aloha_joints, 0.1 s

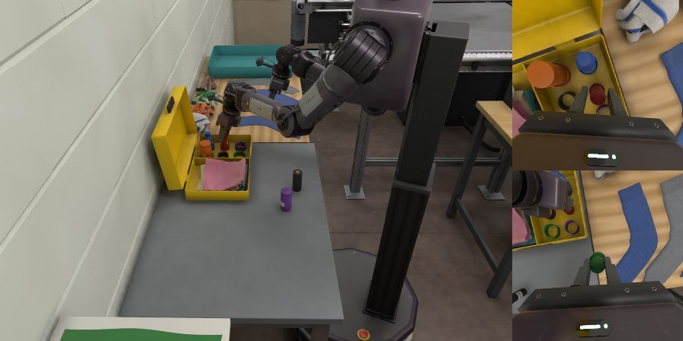R joints -5 -4 -3 117 7 -95 -23, 471 -183 171, 29 10 -95, 31 -95 -1, 25. L joints 33 -11 -35 53 -1 -71 36, 608 -44 68, 31 -1 -95, -3 -100 0, 37. Torso joints 851. Base. Camera -88 1172 905, 34 -74 -59, -91 -41 -2
[0.576, -0.189, -0.613, 0.918, -0.012, -1.233, 0.623, 0.34, -0.081, -0.076, -0.055, 2.044, 0.122, -1.662, -0.394, 0.23, 0.851, 0.000, 0.000, 0.000]

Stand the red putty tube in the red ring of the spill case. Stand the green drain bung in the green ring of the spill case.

[0.573, -0.187, -0.612, 0.931, -0.013, -1.242, 0.622, 0.34, -0.081, -0.076, -0.055, 2.045, 0.122, -1.663, -0.394, 0.15, 0.851, 0.000, 0.000, 0.000]
